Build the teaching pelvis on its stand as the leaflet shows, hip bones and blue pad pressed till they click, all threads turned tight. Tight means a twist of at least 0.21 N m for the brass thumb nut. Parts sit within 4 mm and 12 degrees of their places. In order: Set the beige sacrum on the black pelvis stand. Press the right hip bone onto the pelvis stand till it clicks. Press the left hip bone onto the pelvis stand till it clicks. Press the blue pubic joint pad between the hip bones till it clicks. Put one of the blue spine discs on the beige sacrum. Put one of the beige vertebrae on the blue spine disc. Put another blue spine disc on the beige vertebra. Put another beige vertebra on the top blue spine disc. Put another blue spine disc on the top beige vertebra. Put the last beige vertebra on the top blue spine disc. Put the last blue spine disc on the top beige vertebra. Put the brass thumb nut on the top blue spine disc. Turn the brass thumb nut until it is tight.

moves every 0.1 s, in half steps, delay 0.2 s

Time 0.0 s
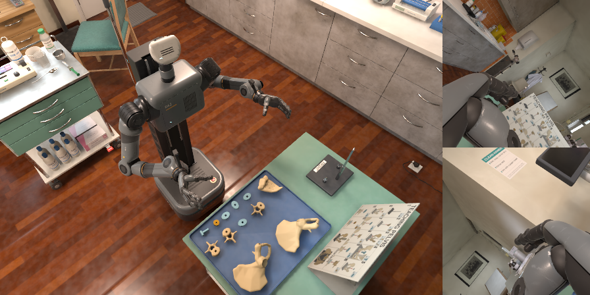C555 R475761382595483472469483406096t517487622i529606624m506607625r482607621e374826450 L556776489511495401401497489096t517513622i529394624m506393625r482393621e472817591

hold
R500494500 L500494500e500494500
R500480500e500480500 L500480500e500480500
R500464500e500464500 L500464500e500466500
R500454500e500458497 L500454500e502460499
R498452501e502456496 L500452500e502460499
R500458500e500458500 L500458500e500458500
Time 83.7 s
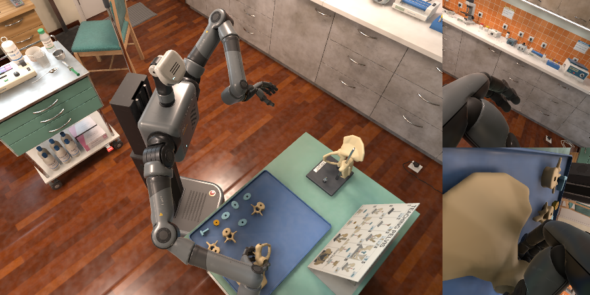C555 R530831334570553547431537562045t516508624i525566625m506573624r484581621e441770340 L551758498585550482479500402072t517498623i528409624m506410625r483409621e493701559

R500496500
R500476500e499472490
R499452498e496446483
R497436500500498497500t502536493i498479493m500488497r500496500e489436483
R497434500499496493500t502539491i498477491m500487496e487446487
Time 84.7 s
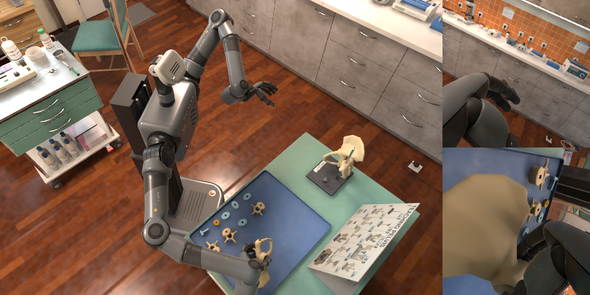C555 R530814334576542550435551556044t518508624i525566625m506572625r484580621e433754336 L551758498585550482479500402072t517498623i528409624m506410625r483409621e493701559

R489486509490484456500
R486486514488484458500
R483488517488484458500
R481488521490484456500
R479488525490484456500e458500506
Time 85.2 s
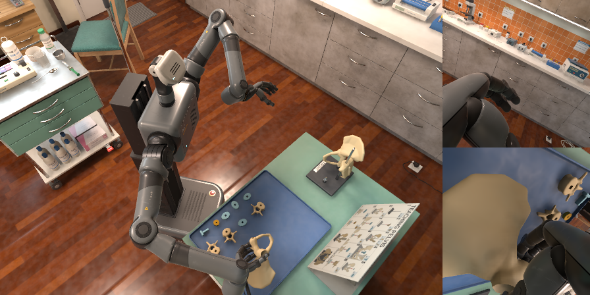C555 R528810336580516558455579540044t518508624i525566625m506572625r484580621e424750336 L551758498585550482479500402072t517498623i528409624m506410625r483409621e493701559

R473486530488484458500e448512510
R470486533489484459500e443528513
R470486536491484458500e440542519
R468486537490484456500e438558526
R470484536490484456500e443570532
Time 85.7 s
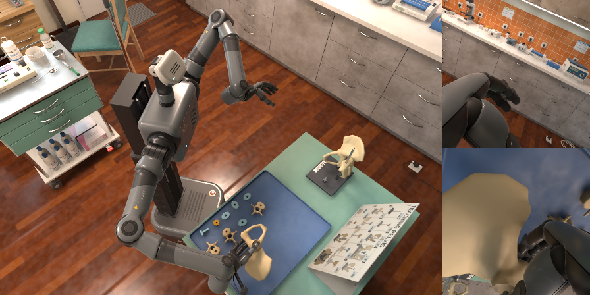C555 R521806345571491570485595527044t518509624i525566625m506572625r484580621e410755339 L550758498585550482479500402072t517498623i528409624m506410625r483409621e493701559

R470486536490484456500e453568534
R471486534491486458500 L500500500
R474486535491486461500
R482490528491488468500
R487492522495492478500
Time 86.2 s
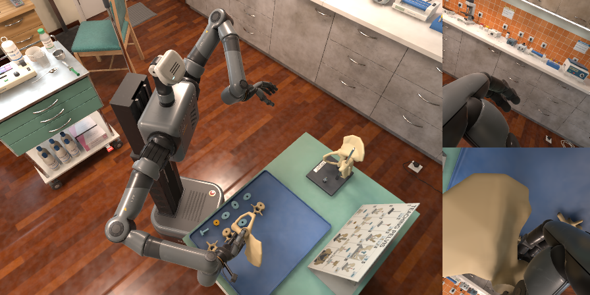C555 R512802354553473580521596518044t518509624i525566625m506572625r484580621e398770347 L550758498585550482479500402072t517498623i528409624m506410625r483409621e493701559

R493496511498496488500
R498498504t501539491
hold
hold
L500500500 B500500503
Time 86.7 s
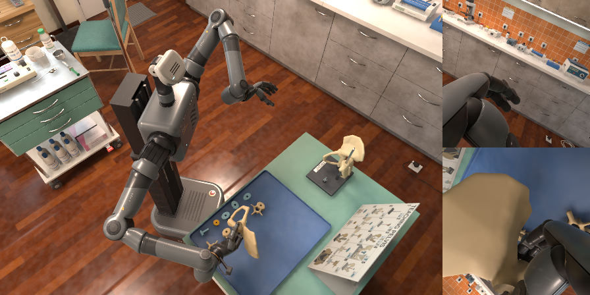C555 R509801358545469584533593516044t518508624i525566625m506572625r484580621e396772349 L551758498585550482479500402072t517498623i528409624m506410625r483409621e493701559

R497498500 B500500509
B500500519
R501498502 L500500503 B500500530
B500500540
R503500503 B500500547
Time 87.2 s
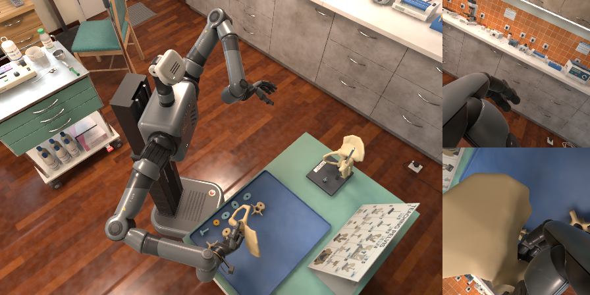C555 R512800361542469585532593518044t517508624i525566625m506572625r484580621e402772348 L549758502585550485483500401072t517498623i528409624m506410625r483409621e488701562

L500500503 B500500554
B500500561
R500498503499498498500 B500500567
L498500501 B500500573
B500500577
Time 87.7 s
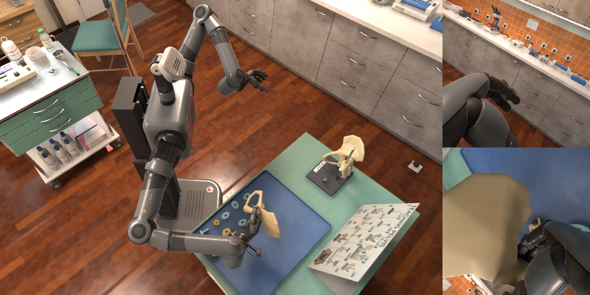C555 R532801381524469592528593524044t517508624i525566625m506572625r484580621e427773346 L540758526587550502502500400072t517498623i528409624m506410625r483409621e467701573

B500500580
B500500581
R500498500 B500500583
L498500501 B500500581
B500500580
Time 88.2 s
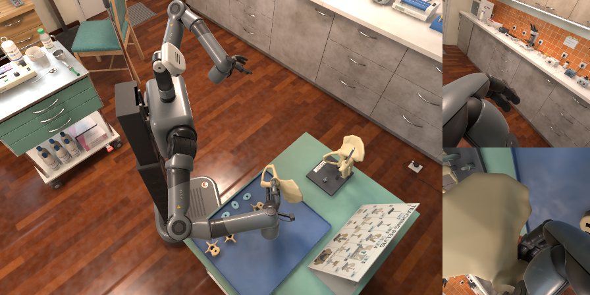C555 R553800416496469595520593531044t517508624i525566625m506572625r484580621e463773352 L518758557582550527531500405072t517498623i528409624m506410625r483409621e434701581

B500500576
B500500571
B500500566
B500500559
B500500552
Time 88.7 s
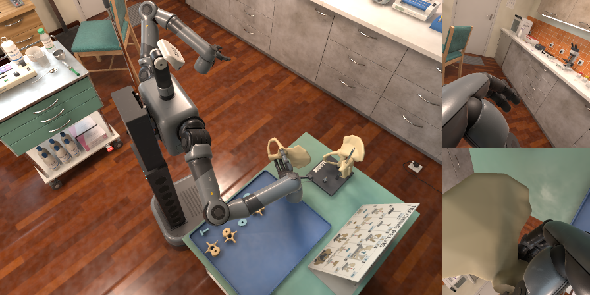C555 R562800454469469590511593535044t517508624i525566625m506572625r484580621e494773367 L488758580571550549557500418072t517498623i528409624m506410625r483409621e402701578

R499500498 B500500544
B500500535
R500500497500502500500 L502498499 B500500526
R500498497 B500500516
R500498497 L503500497 B500500507
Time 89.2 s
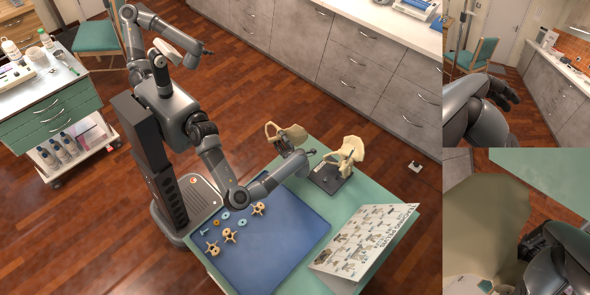C555 R562801477454469583505593537044t517508624i525566625m506572625r484580621e508773378 L468758589562550561570500429072t517498623i528409624m506410625r483409621e385701573

hold
hold
hold
hold
R501500476501504489500
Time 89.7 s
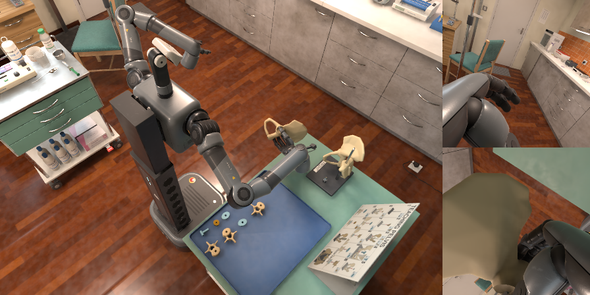C555 R562800480453469583504593537044t517508624i525566625m506572625r484580621e509773379 L466758589560550562572500430072t517498623i528409624m506410625r483409621e384701573

R505502449501506476500
R507506424503508466500
R511506410505510459500
R520508405502512456500
R530506408502512456500
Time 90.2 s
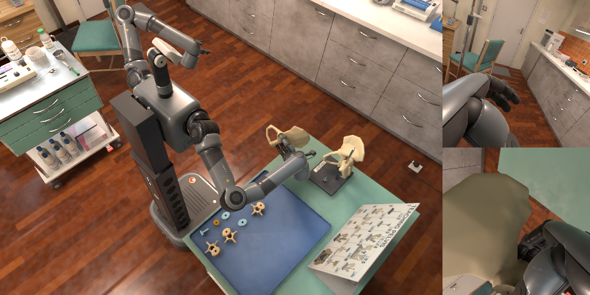C555 R564802465452478585527588538044t517508624i525566625m506572625r484580621e499773374 L466758589561550562572500430072t517498623i528409624m506410625r483409621e384701573

R542506413504510458500e472518500
R554508418504510458500e490520506
R558508423504510458500e500526513 L500500500
R559508427504512458500e506530516
R557508437505512456500e508530519
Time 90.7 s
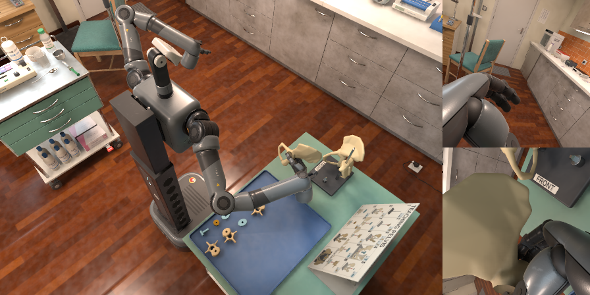C555 R576805442456495590564568535044t517508624i525566625m506572625r484580621e492778375 L466758589561550562572500430072t517498623i528409624m506410625r483409621e384701573

R553508448504512455500
R551508458502512456500
R551508465502512456500
R555510478502512456500
R560510491504512455500
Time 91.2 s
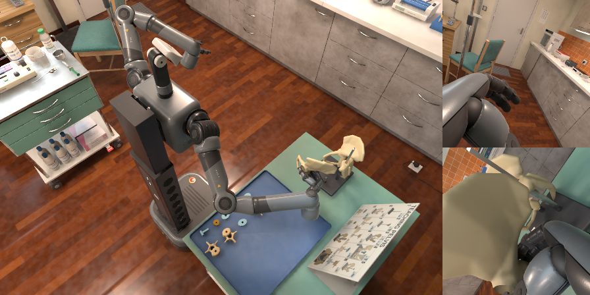C555 R592808428467507594589535529044t517508624i525566625m506572625r484580621e496786381 L466758589561550562572500430072t517498623i528409624m506410625r483409621e384701573

R561510501504512458500
R560508507504512461500
R548506507503510469500t504539492r499496500
R532504507500506479500
R515500503501504489500
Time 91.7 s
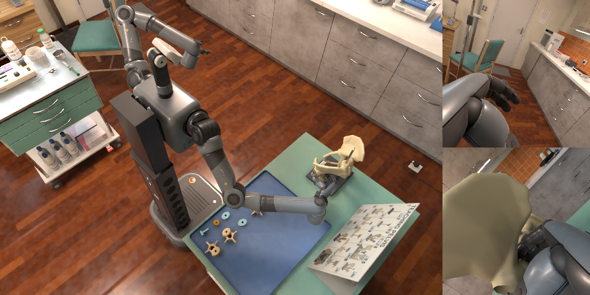C555 R608810427481513597598498519044t516508624i525565625m506572625r484580621e506794392 L466758589560550562572500430072t517498623i528409624m506410625r483409621e384701573

hold
hold
hold
R509510514500500497500
R516522523502500496500
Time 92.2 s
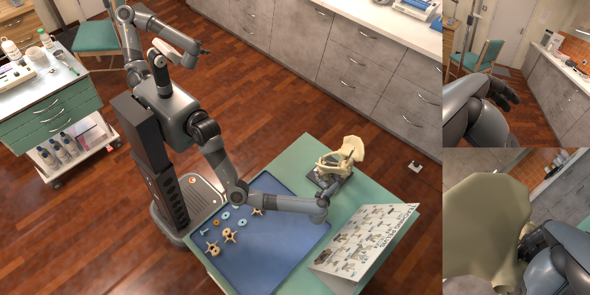C555 R610810428483513598598493518044t517508624i525565624m506572625r484580621e508794394 L466758589560550562572500430072t517498623i528409624m506410625r483409621e384701573

R515528521
R507526512
R503522503
R500518500
R498512501
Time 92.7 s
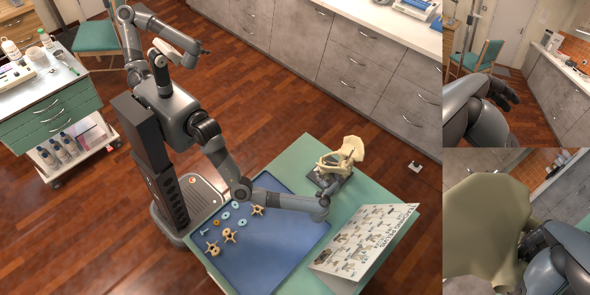C555 R613817432484513598598491518044t517508624i525565624m506572625r484580621e512796399 L466758589560550562572500430072t517498623i528409624m506410625r483409621e384701573

R498504501
hold
hold
hold
hold
R500502500 L500500500
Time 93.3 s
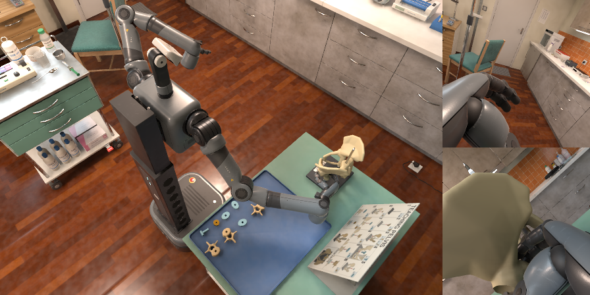C555 R613819432484513598598491517044t517508624i525565624m506572625r484580621e513796400 L466758589560550562572500430072t517498623i528409624m506410625r483409621e384701573

R500508500
R500510500
R498512501
R498514501
R500516500
R500520500
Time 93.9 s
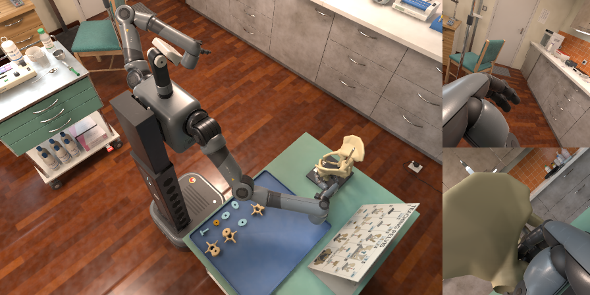C555 R613821432484513598598491517044t517508624i525566624m506572625r484580621e514796401 L466758589561550562572500430072t517498623i528409624m506410625r483409621e384701573

R498522501 L503500500
R498524501r499496500
R500526500
R500526500i498479492m500488496r500495499
R500526500
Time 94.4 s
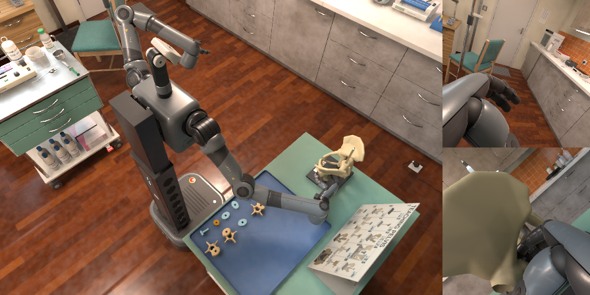C555 R613821432484512598598489518044t519508624i525566624m506571624r484580621e515795402 L465758589561550562572500430072t517498623i528409624m506410625r483409621e384701573

R500526500
R502528499498502504500
hold
R501524494
hold
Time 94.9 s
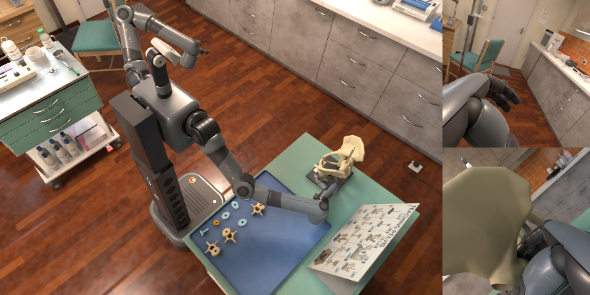C555 R613822432484512598598489517042t521509624i525564624m506570624r485579620e515796402 L465758590561550562572500430072t517498623i528409624m506410625r483409621e384701573

hold
R503508497500500503500
R502512496498500504500
R502512496
R500510497
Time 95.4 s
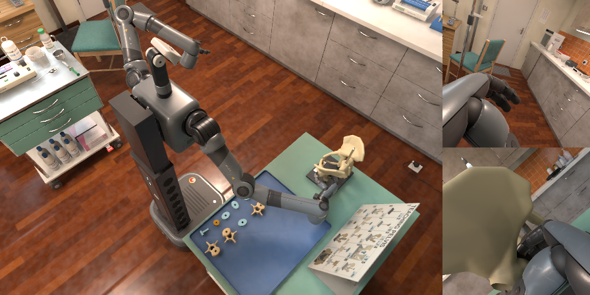C555 R613822432484513598598489518042t521509624i525564624m506569624r485579620e515796402 L465758590561550562572500430072t517498623i528409624m506410625r483409621e384701573

hold
hold
R500508497
R500506497
hold
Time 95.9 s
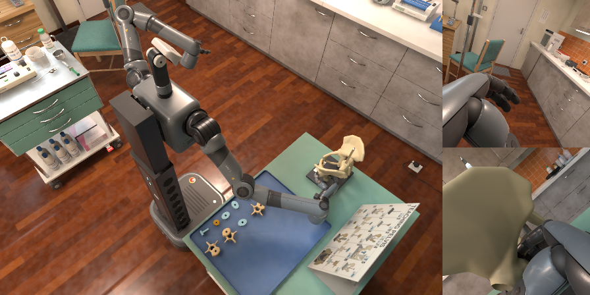C555 R613822432484513598598490518042t520509624i525564624m506570624r484580620e515796402 L466758590561550562572500430072t517498623i528409624m506410625r483409621e384701573

R502506496
hold
R500506497
hold
hold
R500504497t502539492
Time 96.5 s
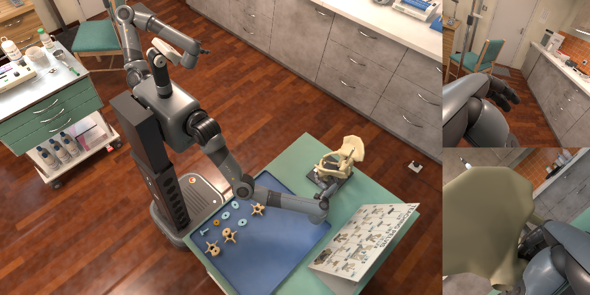C555 R613822432484513598598490518042t520509624i525564624m506570624r484580621e514796401 L466758590561550562572500430072t517498623i528409624m506410625r483409621e384701573

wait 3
R500502497
hold
hold
R500502497498500501500
R502502499498498501500
R502500499498496501500
